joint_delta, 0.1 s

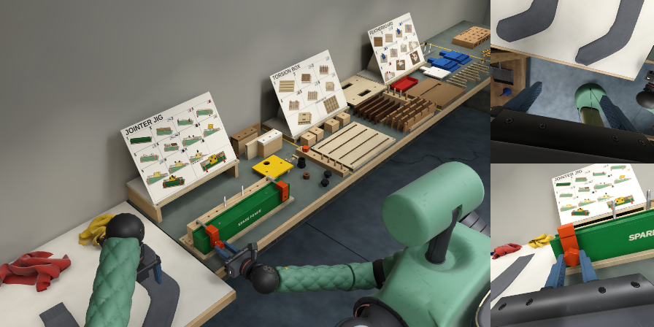R joints 29 18 -58 117 -45 -70 68, 741 56 53, 100 1 2, 1 -100 -3, 26. L joints 102 77 -85 121 101 -103 45, 598 450 273, 0 0 -100, 0 -100 0, 110. Torso joints 631. Base. Camera -220 821 1264, 60 -56 -58, -69 -72 -3

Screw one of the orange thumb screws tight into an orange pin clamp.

R495494507497496502519486 L500499500500500500500500 B500500500
